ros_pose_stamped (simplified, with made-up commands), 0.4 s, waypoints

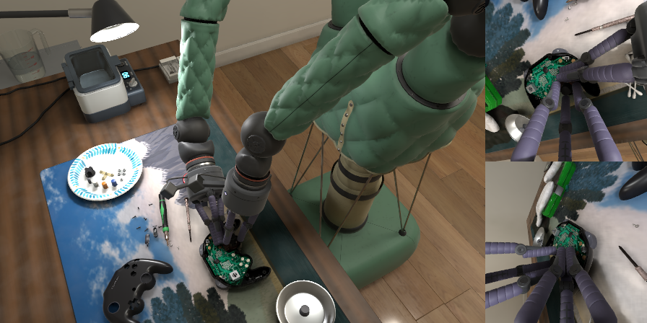R 582 185 787, 17 92 -37, 86 -32 -39, 2. L 557 195 803, 31 9 -95, -5 -99 -11, 23. Camera 724 567 1520, -29 -57 -77, -89 46 0
right_pose: {position: {x: 0.5816, y: 0.1853, z: 0.7874}, orientation: {x: -0.734, y: -0.380, z: -0.345, w: 0.445}}
right_gripper: {position: 0.0019}
left_pose: {position: {x: 0.5570, y: 0.1946, z: 0.8032}, orientation: {x: -0.986, y: 0.033, z: -0.153, w: 0.053}}
left_gripper: {position: 0.0227}

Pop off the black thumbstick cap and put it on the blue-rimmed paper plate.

right_pose: {position: {x: 0.5803, y: 0.1844, z: 0.7755}, orientation: {x: -0.742, y: -0.382, z: -0.339, w: 0.435}}
right_gripper: {position: 0.0002}
left_pose: {position: {x: 0.5579, y: 0.1949, z: 0.8025}, orientation: {x: -0.986, y: 0.033, z: -0.152, w: 0.053}}
left_gripper: {position: 0.0000}
